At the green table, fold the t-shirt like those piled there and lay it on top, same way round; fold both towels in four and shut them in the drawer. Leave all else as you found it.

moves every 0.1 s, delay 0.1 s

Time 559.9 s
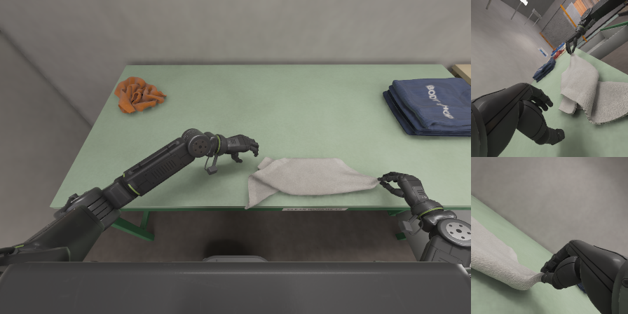C557 R620638316485578561499438579000t511533605i519543606m504544607r489539602l477540592e579618218 L512635336537592511412539472044t513489604i518433605m503432605r490432602l477431591e418605279 E500557

L520512493503504489500
L514514495503503490500
L509515497502501492500
L506516498502500493500
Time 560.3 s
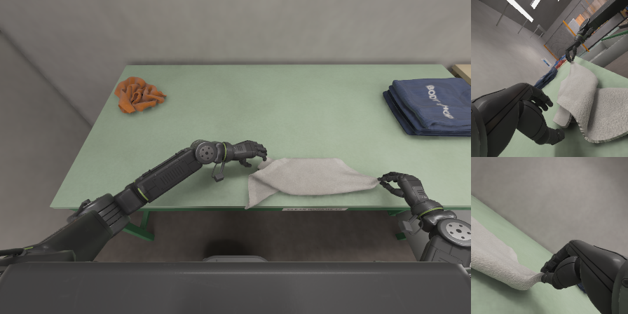C557 R620638316485578561499438579000t511533605i519543606m504544607r489539602l477540592e579618218 L519639334548587513416550478044t513489604i518433605m503432605r490432602l477431591e423609277 E500557

L504515499502500494500
L504514499502500495500
L504511500501500495500
L505507500
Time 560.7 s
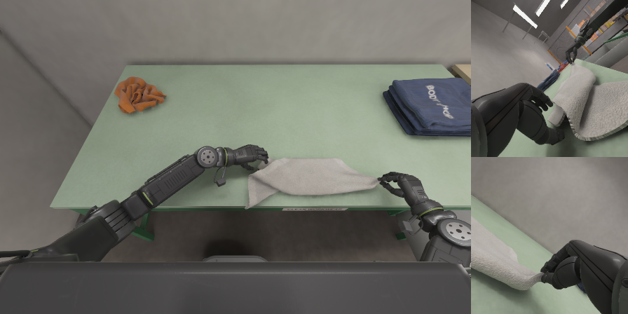C557 R620638316485578561499438579000t511533605i519543606m504544607r489539602l477540592e579618218 L521644334554583514419555479044t513489604i518433605m503432605r490432602l477431591e426612274 E500557

L507503501
L509501501
L510500502
L511500502
